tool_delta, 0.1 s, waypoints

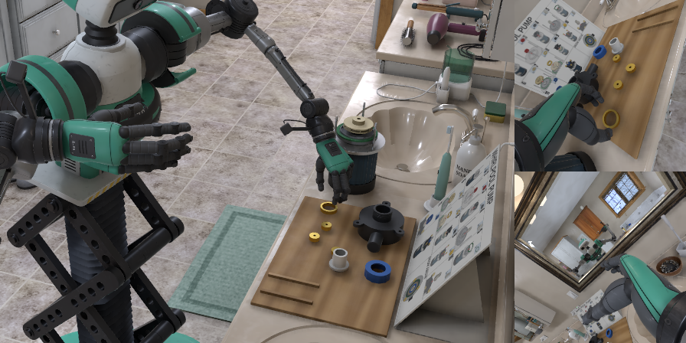R -127 492 963, 74 4 67, 67 -6 -74, 96, tips 15 -12 123, 21 106 124, 4 106 125, -13 107 122, -28 104 102. L 222 1016 1604, 1 100 -1, -54 2 84, 55, tips 15 -12 124, 24 -81 125, 7 -82 125, -10 -40 66, -21 -39 59. Base. Camera 1077, 2 51 86, 100 -4 0

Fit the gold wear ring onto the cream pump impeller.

R500500500501500500500 L500500501501500502501t500500500i500499500m500500500r500500499l500500500 B500500500
